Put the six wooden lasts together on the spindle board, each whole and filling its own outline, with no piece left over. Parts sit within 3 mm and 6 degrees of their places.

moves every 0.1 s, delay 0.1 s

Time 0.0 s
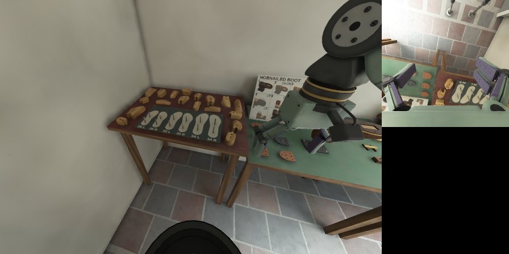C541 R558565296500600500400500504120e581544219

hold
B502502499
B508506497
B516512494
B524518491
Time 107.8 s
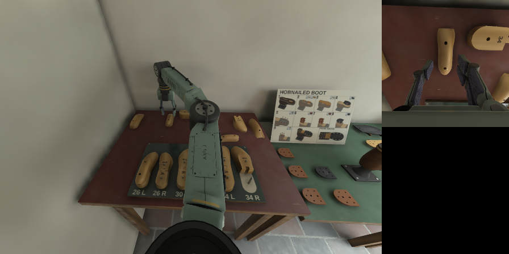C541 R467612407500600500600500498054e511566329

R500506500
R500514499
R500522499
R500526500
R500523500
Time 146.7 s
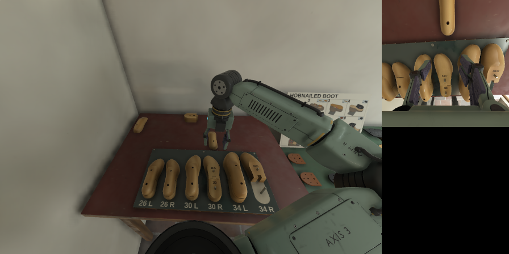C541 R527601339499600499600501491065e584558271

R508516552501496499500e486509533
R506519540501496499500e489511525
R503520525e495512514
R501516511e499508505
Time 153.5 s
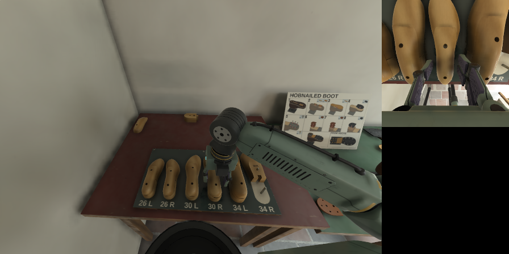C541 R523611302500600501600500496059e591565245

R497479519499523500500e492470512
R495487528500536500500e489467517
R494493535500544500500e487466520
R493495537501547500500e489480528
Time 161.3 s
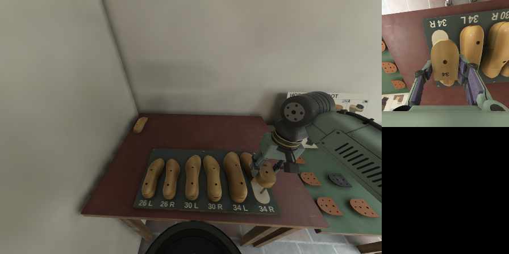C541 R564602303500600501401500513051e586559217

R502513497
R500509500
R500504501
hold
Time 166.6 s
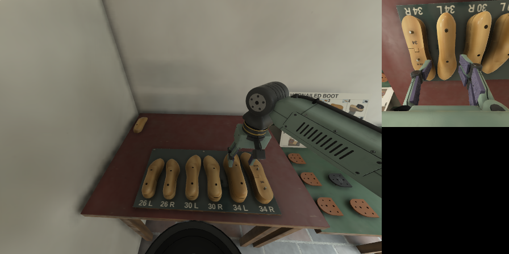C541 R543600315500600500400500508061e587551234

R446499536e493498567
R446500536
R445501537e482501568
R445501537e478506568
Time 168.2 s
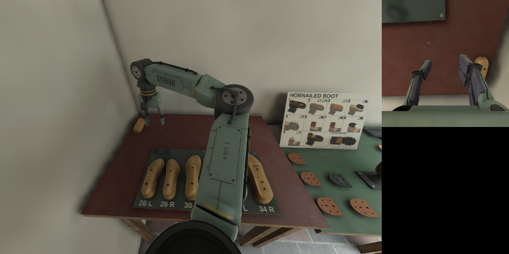C541 R450603376500600499400500509061e522551323

R448509537e432515515
R449511537e427516509
R457512531e433516503
R466512525e441516498
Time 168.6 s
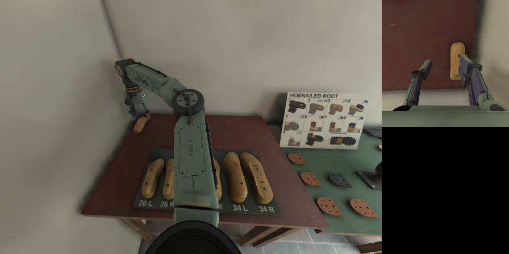C541 R431606389500600499400500509061e500556327

R480513516
R492513509
R499510505
R501506502
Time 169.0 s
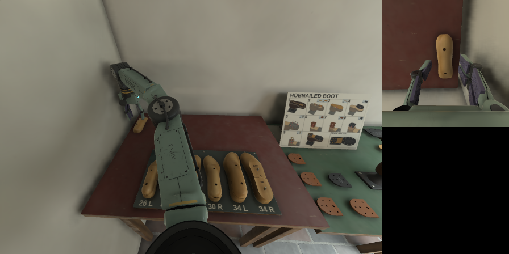C541 R423611394500600500400500509061e482562327

R501503501
hold
hold
R500500500500499500500
hold
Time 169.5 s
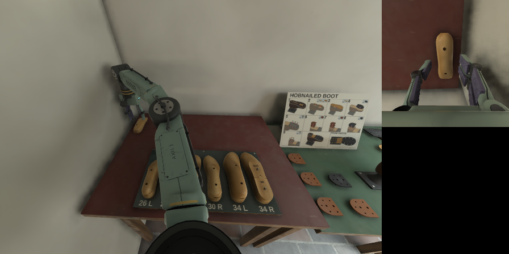C541 R424612395500600500400500509061e482562327

hold
R500507500500500500497
R501514499
R501522499500499500500
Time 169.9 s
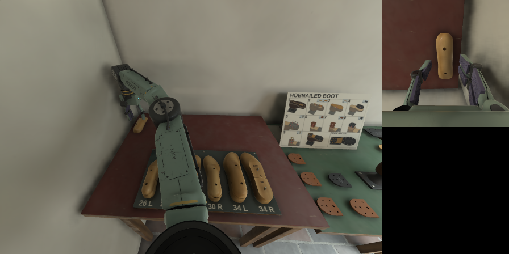C541 R424613395500600500400500508061e483562327

R500525500
R500522500
R500517500
R500508500
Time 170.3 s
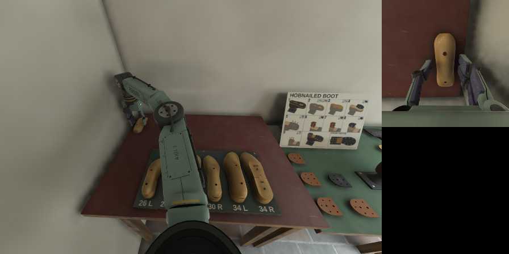C541 R424622394500600500400500507058e485567328

hold
R500500500
hold
R500500500500500500460
R500500500500500500460
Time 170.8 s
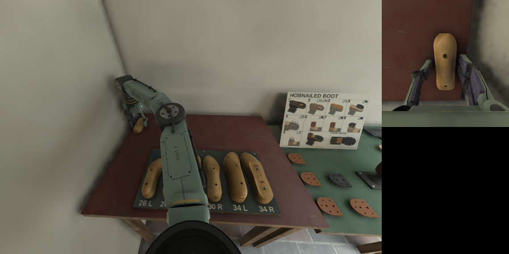C541 R424624394500600500400500507057e486568329

R500500500500500500460
R500500500500500500460
R500500500500500500460
R500500500500500500490
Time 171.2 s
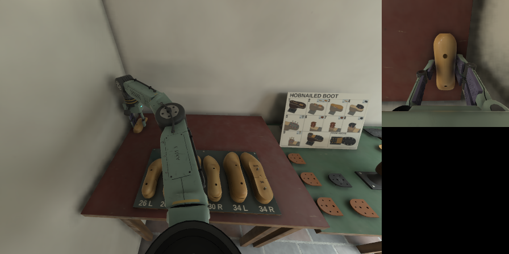C541 R424624394500600500400500507045e486568329

R500499500500500500490
R500493500500500500490e498493499
R500485500
R501473499
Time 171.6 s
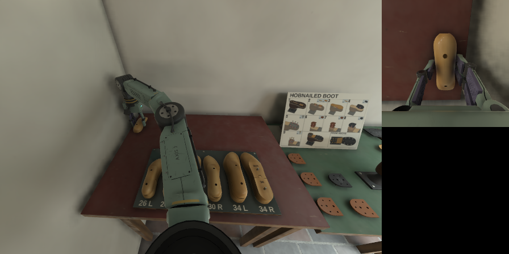C541 R424623394500600500400500507045e486567328

R505468496
R519472488
R534480479e554480501
R547486471e570480497
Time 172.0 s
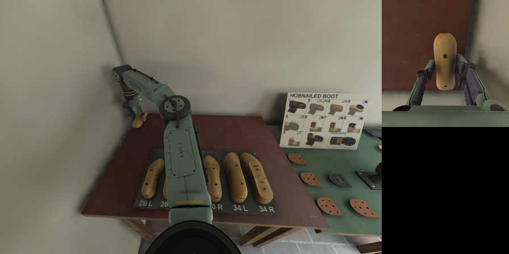C541 R429611391500600501400500507045e490561328

R553487466e574481490
R556489463e572484485
R558490463e568486480
R557492463e563489475
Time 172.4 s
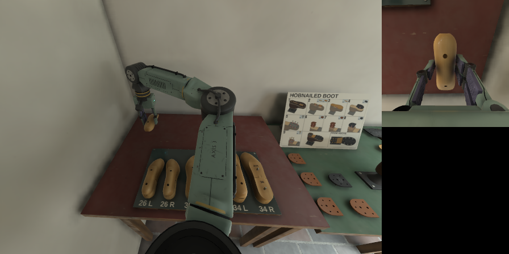C541 R450606377500600501400500507045e520553325

R558493463e561490470
R557494462e558498469
R557494463e557509469
R557494463
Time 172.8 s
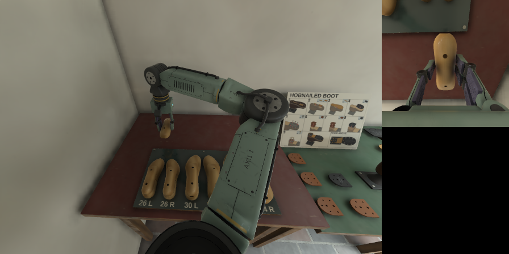C541 R474603362500600501400500507045e546549313

R557495464
R558495462
R558496463e544505449
R558496463499501500500e539497441
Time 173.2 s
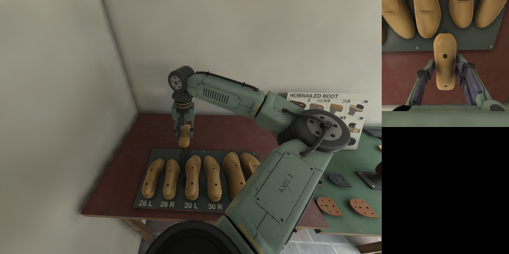C541 R497601347500600501400500507045e567553297

R558496463e535498438
R556497463e530505439
R557498463e527512438
R557498463e522516438
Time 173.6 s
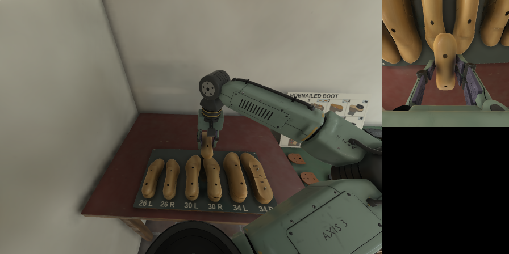C541 R523600330499600501400499508045e585555265

R558498463e515510435
R558500462e506495427
R557501463e500494429
R556502464e497503436
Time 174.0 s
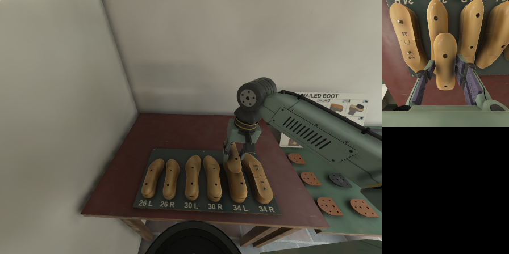C541 R544600317500600500400499508045e589557244

R553504466e492501441
R542508473e491500455
R530512480e494505470
R516516490
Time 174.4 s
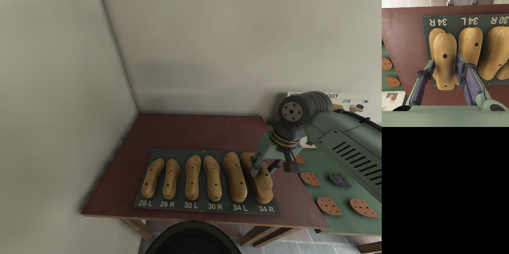C541 R563602304499600500400499508045e586557219

R506516496
R500511500
R500506501
R500502501
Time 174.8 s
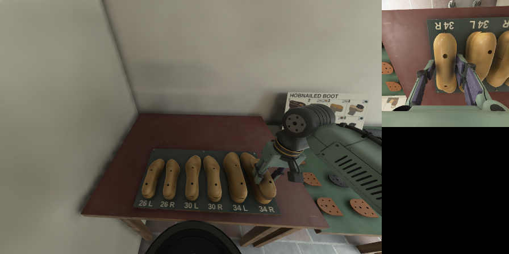C541 R566608302500600500400500508045e586561215

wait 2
R500501500500499500500
R500504500
R500505500
R500506500
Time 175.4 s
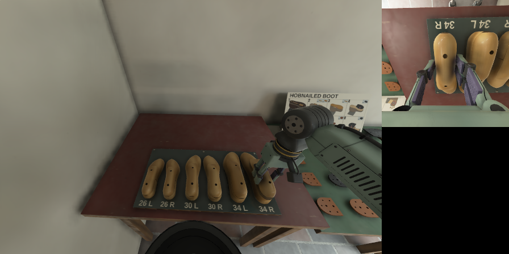C541 R566609302500600500400500507045e587562215

R500507500
R500507500
R500505500
R500504499
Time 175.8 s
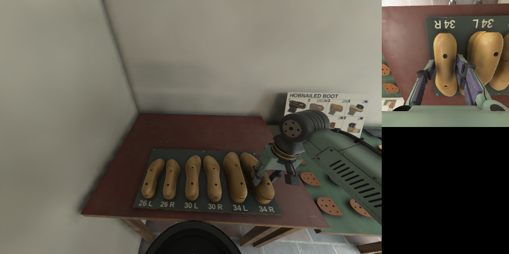C541 R566612302500600500400500507045e587564215

hold
R500501500
hold
hold
R500501500500500500510
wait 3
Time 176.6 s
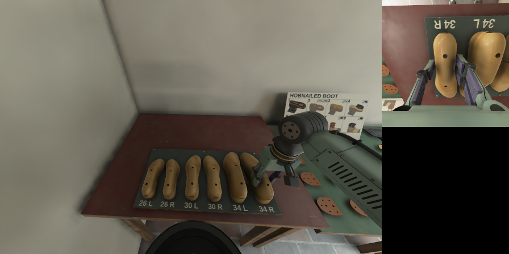C541 R566613302500600500400500507045e587564215

hold
hold
hold
hold
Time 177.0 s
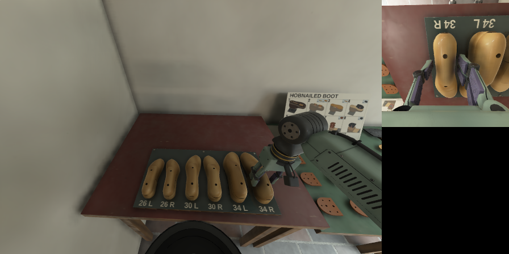C541 R566613302500600500400500507055e587564215

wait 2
R500492500500500500524
R500483500e497487501
R500468500
R498457498
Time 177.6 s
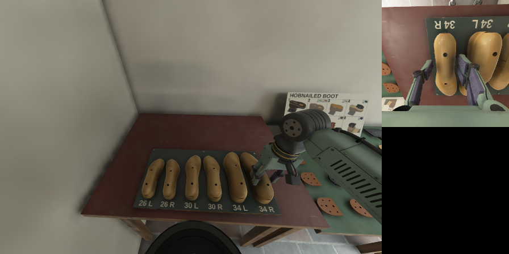C541 R566610302500600500400500507055e586562215

R491453492
R483456484e490478492
R474466475e488481484
R470478471e489489480
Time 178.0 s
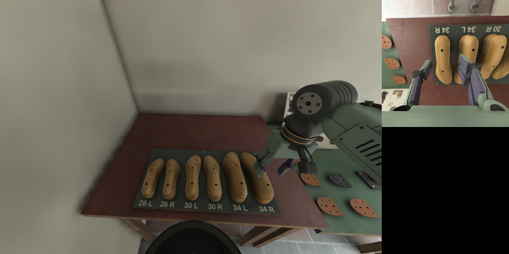C541 R561590298500600501400500507067e582552212

R474488475e491494483
R482495482
R491499491
hold
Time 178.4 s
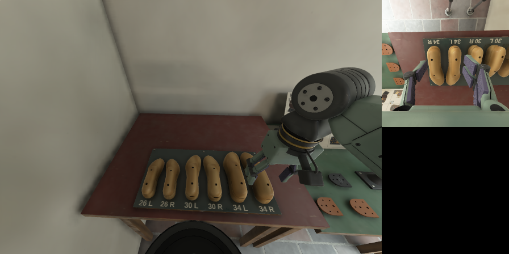C541 R552585289500600501400500507079e580550207

hold
hold
hold
hold
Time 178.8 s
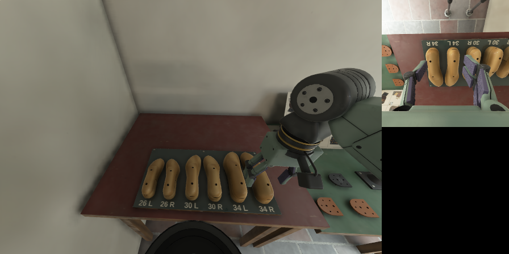C541 R552585288500600500400500507079e580550207

hold
hold
hold
hold
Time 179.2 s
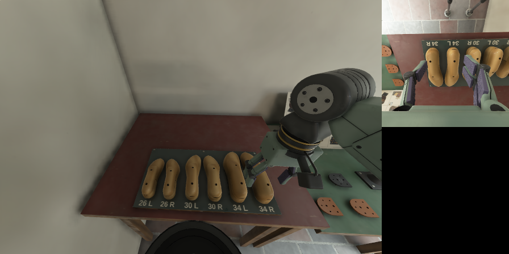C541 R552585288500600500400500507079e580550207

done
